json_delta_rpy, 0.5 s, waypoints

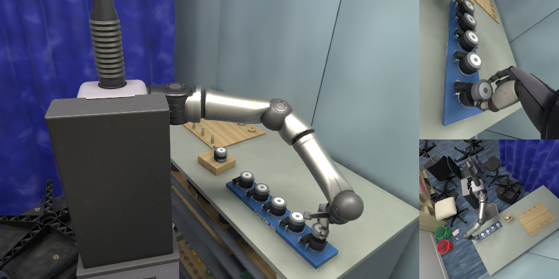R -168 -551 89, -1 1 -100, 91 -42 -2, 29, tips 13 11 105, 13 68 106, 5 38 53, -8 36 47. Base. Camera -712 -50 763, 83 -23 -51, -24 -97 4

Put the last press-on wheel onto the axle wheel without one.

{"arm": {"position": {"x": 0.1, "y": 1.6, "z": -17.5}, "rotation": {"roll": -0.4, "pitch": 0.1, "yaw": 0.0}, "grip": 0.16, "thumb": {"thumb_x": 1.4, "thumb_y": 18.0, "thumb_z": -3.0}, "index": {"index_x": 1.3, "index_y": -17.8, "index_z": -3.0}, "middle": {"middle_x": 0.0, "middle_y": 0.0, "middle_z": -0.1}, "ring": {"ring_x": 0.0, "ring_y": -0.4, "ring_z": 0.3}}}
